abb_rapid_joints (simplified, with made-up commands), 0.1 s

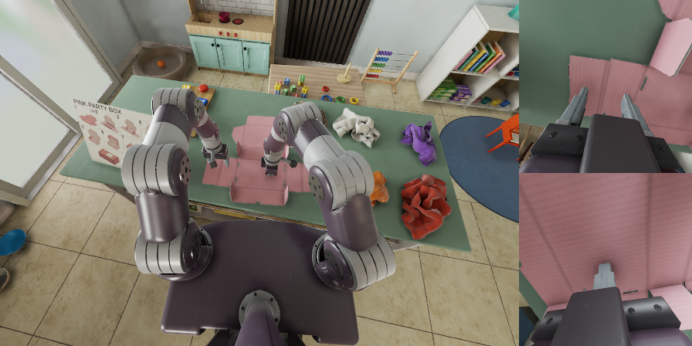R joints -23 55 29 76 -1 19 -64, 445 -27 15, 1 0 -100, 100 -5 1, 0. L joints 3 45 37 75 2 23 -7, 468 210 49, -1 -1 -100, -4 -100 1, 62. Torso joints 766. Base. Head 3 62. Camera 3 4 843, 47 2 -88, 5 -100 0
T_ROB_R: MoveAbsJ [-22.8,55.1,29.3,75.8,-0.6,19.1,-63.7], v10, fine, tool0;
T_ROB_R: g_MoveTo 0.0;
T_ROB_L: MoveAbsJ [3.2,45.1,37.3,74.8,1.7,23.4,-7.0], v10, fine, tool0;
T_ROB_L: g_MoveTo 61.8;
Set_torso [766.0];
Set_base [0.0,0.0,0.0];
Set_head [2.9,62.0];

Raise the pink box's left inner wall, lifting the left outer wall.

T_ROB_R: MoveAbsJ [-22.8,56.9,29.4,74.6,-0.5,18.6,-63.7], v80, fine, tool0;
T_ROB_L: MoveAbsJ [10.9,53.0,33.1,66.4,6.4,28.7,-18.8], v400, fine, tool0;
T_ROB_L: g_MoveTo 75.8;
Set_torso [765.1];
Set_base [0.0,0.2,0.0];
